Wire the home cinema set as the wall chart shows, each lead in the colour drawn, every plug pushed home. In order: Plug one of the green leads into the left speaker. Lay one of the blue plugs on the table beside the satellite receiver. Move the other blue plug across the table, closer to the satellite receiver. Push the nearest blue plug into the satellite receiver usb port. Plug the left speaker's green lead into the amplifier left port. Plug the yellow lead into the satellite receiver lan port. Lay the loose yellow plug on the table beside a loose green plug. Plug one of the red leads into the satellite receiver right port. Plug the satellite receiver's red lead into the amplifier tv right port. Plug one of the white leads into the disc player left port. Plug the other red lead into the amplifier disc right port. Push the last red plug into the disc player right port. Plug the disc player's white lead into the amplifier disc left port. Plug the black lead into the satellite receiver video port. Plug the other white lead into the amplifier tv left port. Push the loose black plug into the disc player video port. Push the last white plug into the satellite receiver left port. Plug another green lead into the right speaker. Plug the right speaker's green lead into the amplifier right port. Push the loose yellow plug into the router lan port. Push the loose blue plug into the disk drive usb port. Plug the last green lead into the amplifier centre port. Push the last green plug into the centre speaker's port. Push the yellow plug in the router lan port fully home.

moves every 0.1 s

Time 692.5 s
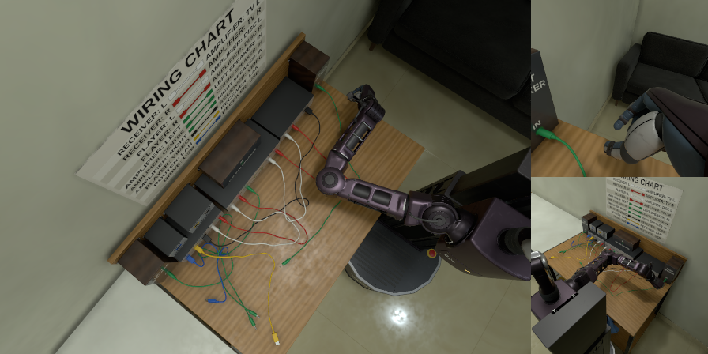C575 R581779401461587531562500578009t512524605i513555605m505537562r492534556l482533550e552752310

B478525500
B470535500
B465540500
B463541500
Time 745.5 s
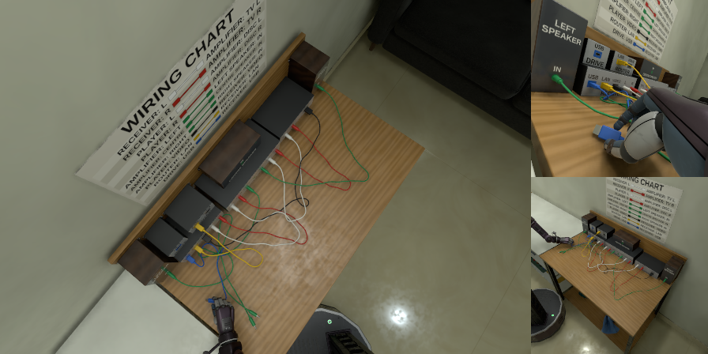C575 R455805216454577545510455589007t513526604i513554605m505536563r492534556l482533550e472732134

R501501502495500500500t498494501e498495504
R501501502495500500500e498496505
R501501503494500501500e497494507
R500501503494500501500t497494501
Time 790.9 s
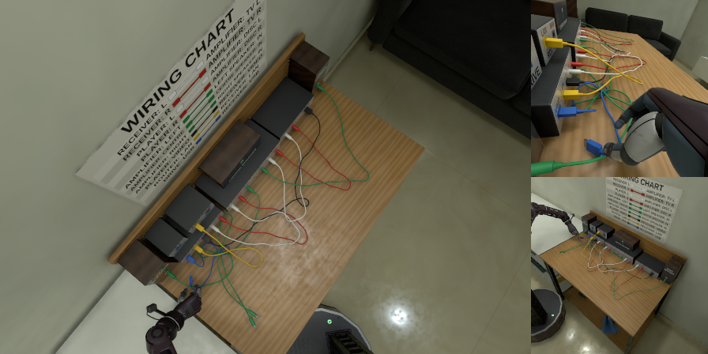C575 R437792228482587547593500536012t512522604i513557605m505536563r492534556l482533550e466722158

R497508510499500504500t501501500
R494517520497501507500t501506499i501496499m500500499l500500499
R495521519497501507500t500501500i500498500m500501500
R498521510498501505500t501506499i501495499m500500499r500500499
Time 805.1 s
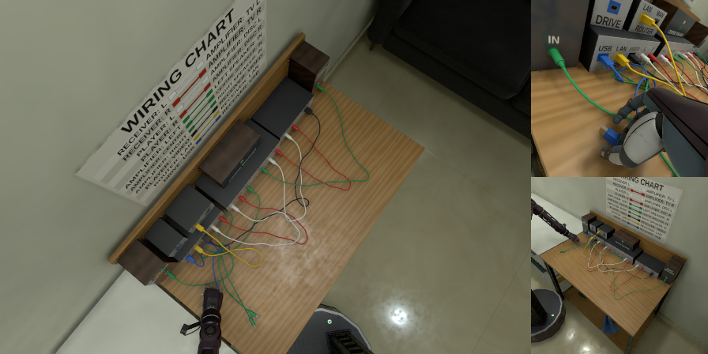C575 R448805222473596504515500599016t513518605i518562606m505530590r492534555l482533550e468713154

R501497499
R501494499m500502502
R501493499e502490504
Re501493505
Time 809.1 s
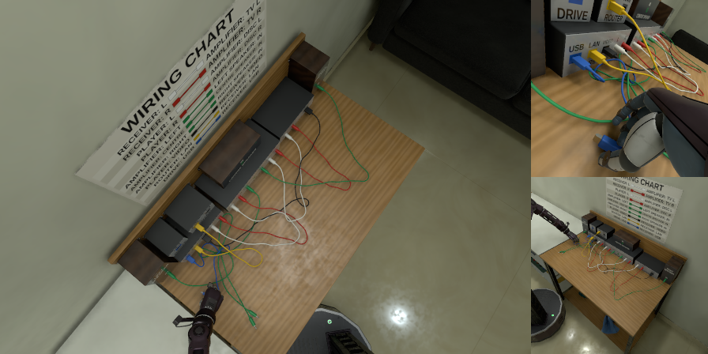C575 R449804224476596512545500589024t512509605i518559606m504534595r492534555l482533550e468714155

Rt500498500i500498500
Ri500498500
Ri500498500
Ri500498500
Ri500497500
hold
Ri500498500
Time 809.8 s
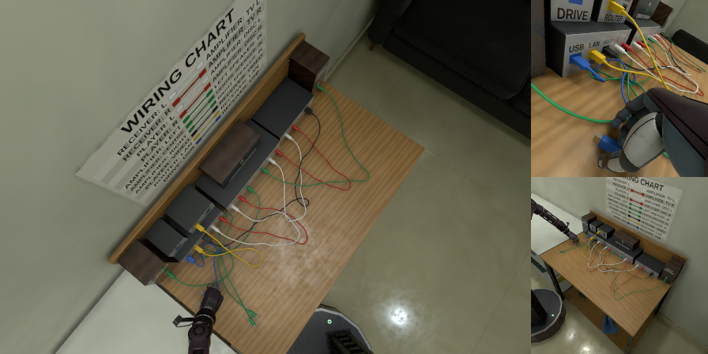C575 R449804224476596512545500589023t512508605i518554606m504534595r492534555l482533550e468714155

hold
R501500501
R502501502
R503501503
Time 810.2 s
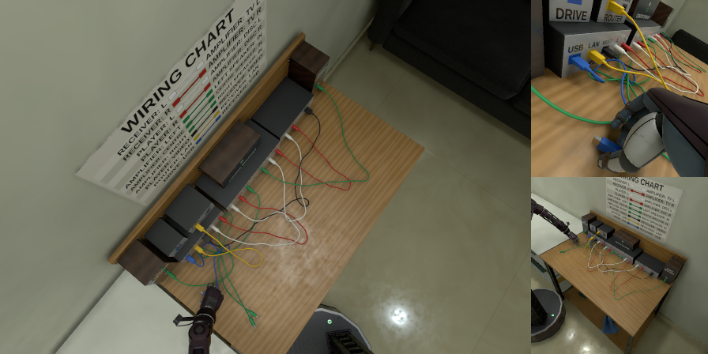C575 R449804225475596512545500589023t512508605i518554606m504535595r492534555l482533550e468714155

R503501503
R502502503m500503503e499501507
R502502502m500503503e499501506
Rm500503503e500500503
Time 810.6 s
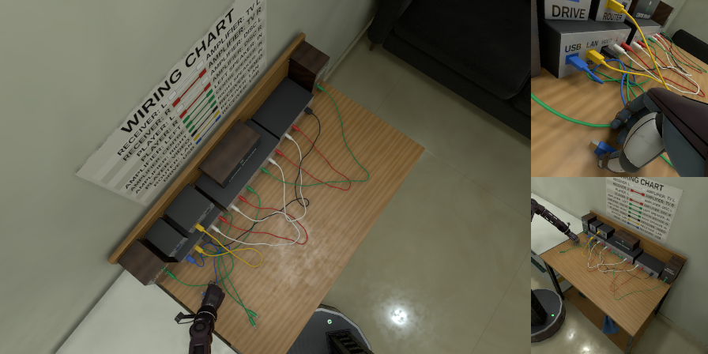C575 R450805227476596512545500589025t512508605i518554606m504538598r492534555l482533550e468714157

Rm500501501
Rm500500499
Rm500499499
Rt501511500i497502500m500495488
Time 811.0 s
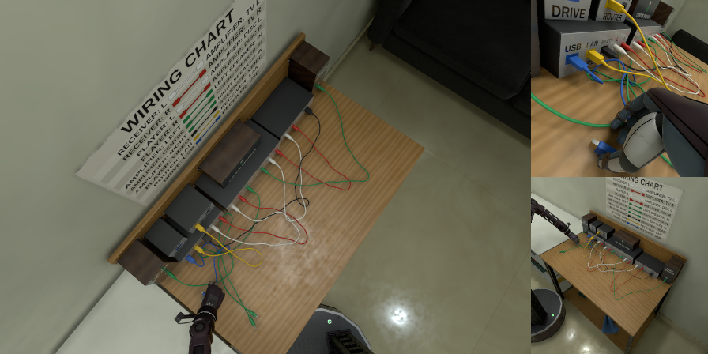C575 R450805227476596512545500589024t512508605i518554606m504537597r492534555l482533550e468714157

R501497499i495503500m501497467
R501493499501500501500t500511500m501500467
R502490499503501505500t500506499i498497499
R502490497505501510500t500504500i499501500m500502496
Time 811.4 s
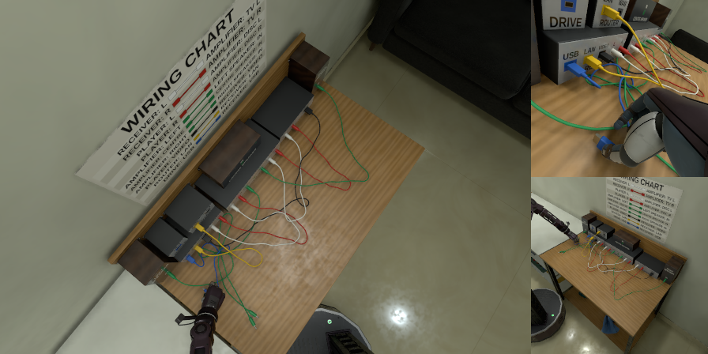C575 R450802226471594515545500589012t513520604i513554605m505536563r492534555l482533550e468713155

R503492495507501514500m500501499
R504494493508501515500
R504497491508501516500
R504499491508501516500
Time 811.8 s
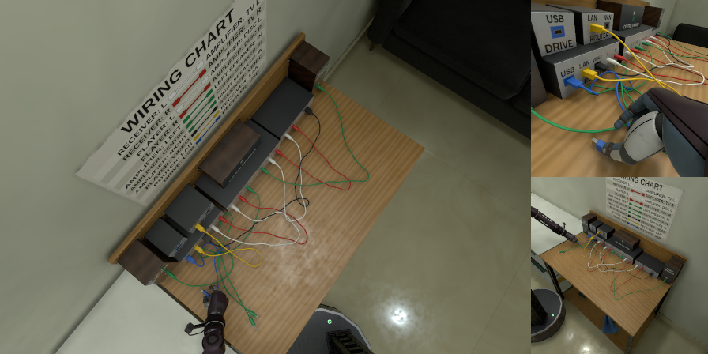C575 R450799224451583526547500589012t513522605i513557606m505537562r492534555l482533550e470719143

R503499490509501516500
R503499489508500515500e509527473
R503499493505500509500
R502500498
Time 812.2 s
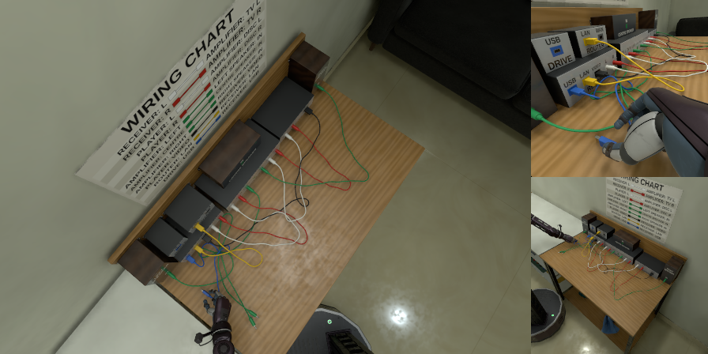C575 R451799221438571533547500588012t513522605i513557606m505537562r492534555l482533550e473729132

hold
hold
R498506501501506500500t500502500i500498500
R496513503501511500500t500508498i501491498m500500499
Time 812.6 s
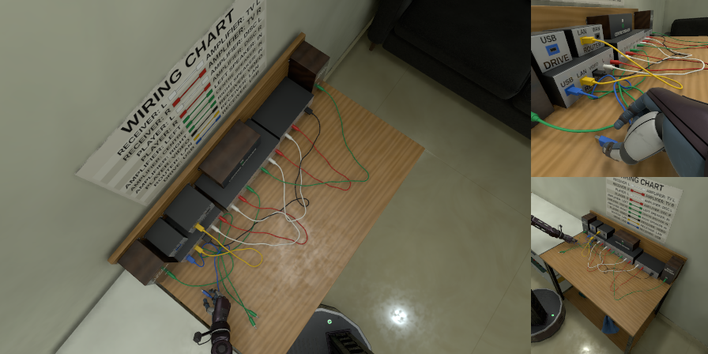C575 R450801222440571537552499585010t513523605i513556606m505537562r492534555l482533550e473731132

R496516502500510501500t500502500i500498500m500499500
R498515501m500500501
R499509500500502500500m500500501
hold
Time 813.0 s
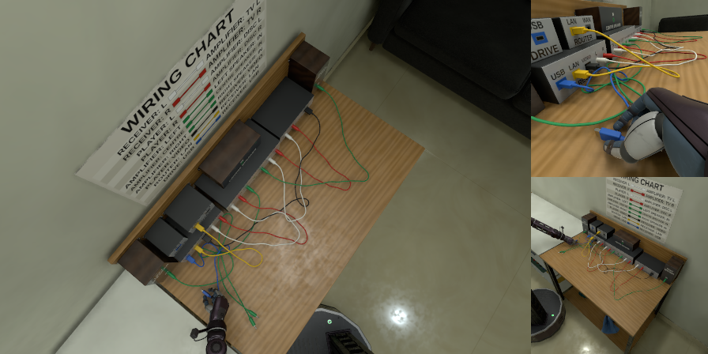C575 R449806223442571541558500581008t513525605i513554606m505536563r492534555l482533550e474738131

hold
R501499499t499506500i500494500
R501499498
Rt500506500i501493500
R501499499t500506500i501493500
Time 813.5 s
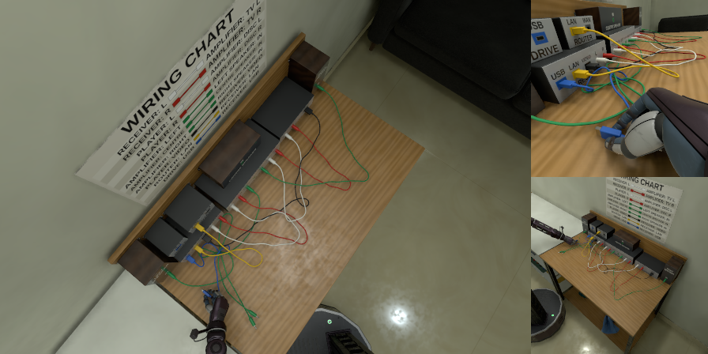C575 R449806222442571541558500581001t513529605i513549606m505536563r492534555l482533550e474738131

Rt500503499i501497499
R500498500t500508497i501492497m500500498r500500499
R500496500t501512495i502488495m500500497r500500497l501500498
R501493499t500508497i501493497
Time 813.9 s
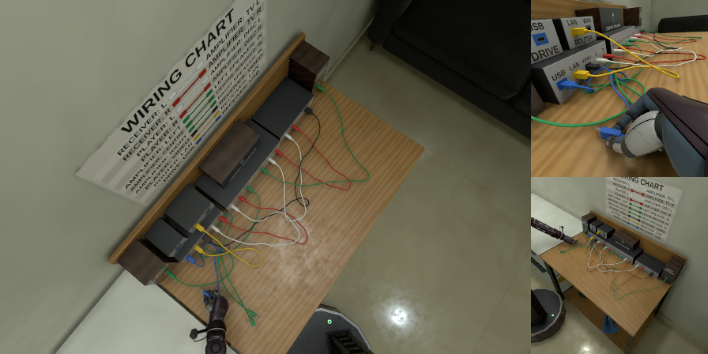C575 R449805222442571541558500581000t513530605i513547606m505536561r492534554l482533549e474738131

R501490499m500500497
R501487499m500500497r500500498l500500498
R501486499t501507498r500500498
R501486499m500500497r500500498l500500498
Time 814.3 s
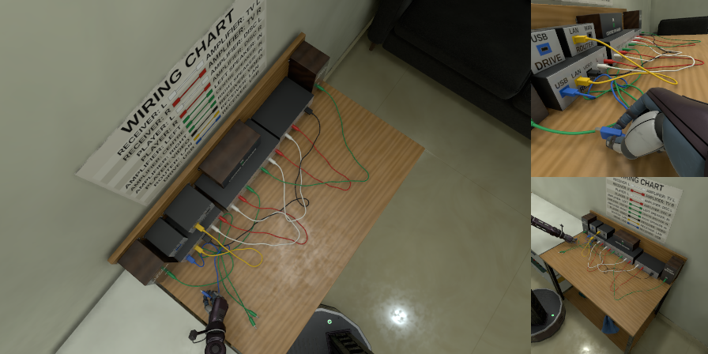C575 R449801222443571541558500581000t513531604i513548605m505537558r492534551l482533547e474733131

R500491499
hold
Rm500501499r500501499l500501499
hold
R501498500499500501500i501492498r500501499
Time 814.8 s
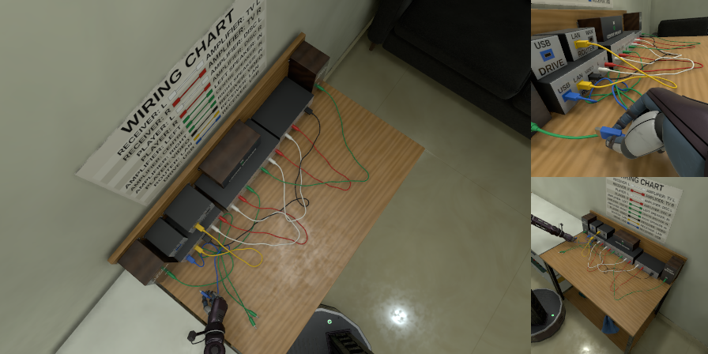C575 R449799222442571541558500581000t513530604i513548605m505537555r492534550l482534545e474731131

R501492500496500503500t501508497i501492497m500500499r500501499l500501499
R501485501493500506500e494461520
R500481502490501508500t501509497i501491496m500500499r500501499
R500481503488501509500m500500499r500501499
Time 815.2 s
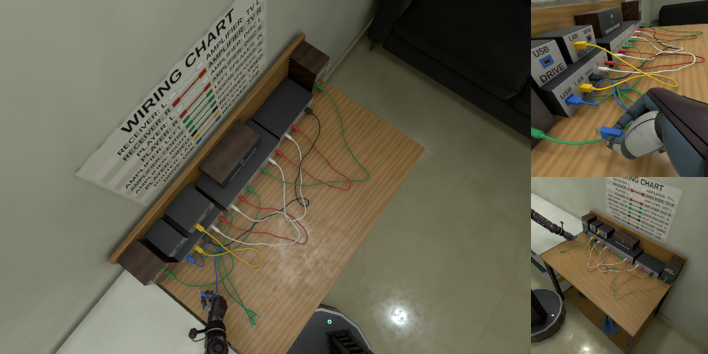C575 R448793223437570535558512580000t513531604i513548605m505538555r492535549l482534544e472717139

R500482504487500510500t501508498i501492498l500501499
R500483505486500510500t501509497i501491497m500500499
R500484508485500510500r500500499
R500485510485500511500t501508498i501491497
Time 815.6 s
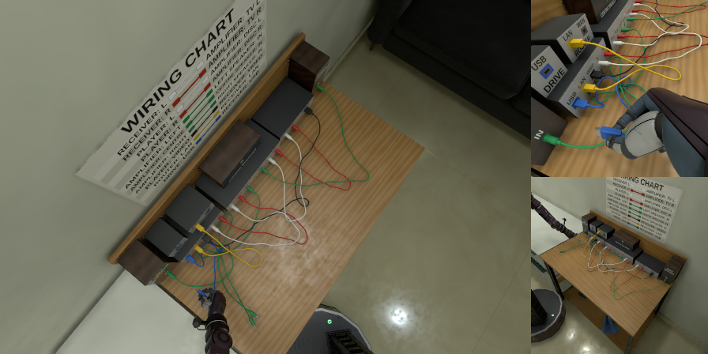C575 R448786225427565521555537575000t513531604i513548605m505538554r492536548l481535543e474696160

R500487512485500511500
R500488513485500511500
R499490514485500512500
R499492515485501512500
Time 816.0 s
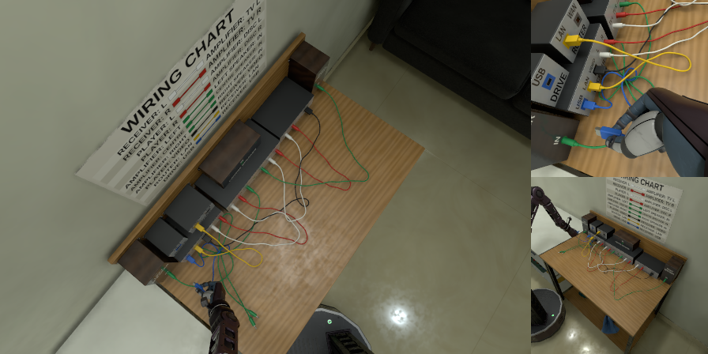C575 R447781230417555508547561564000t513531605i513548606m505538553r492536547l481535543e486683187

R499493516485501511500
R499493516485500511500
R499494517486500512500
R499496517486501512500t501509497
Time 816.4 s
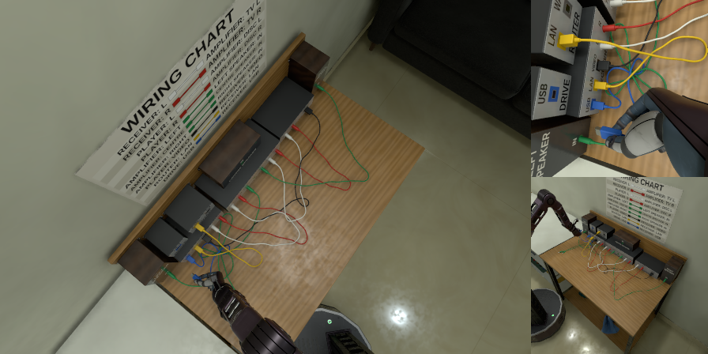C575 R446778238409541498535581547000t513531605i513548606m505538553r492536547l481535543e504682212

R498497517485501511500t501508497
R497499516486500511500
R497500513489500509500t501509497i502490496e527522528
R497501509492500507500t501511496i502488495e510513513
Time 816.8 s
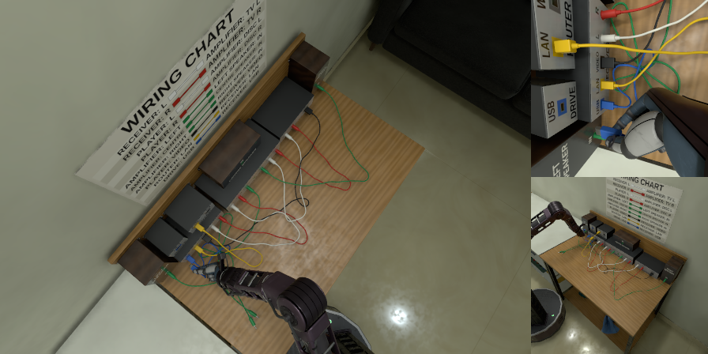C575 R444777244403525492521593529000t513531604i513548605m505538553r492536547l481535543e520692229

R497501508494501505500t501510497i502490496m500500499e501508506
R498501507494500505500t500508498i501492498e498507504
R498503509491500507500e502513508
R495505512489500508500i501492497e503519511
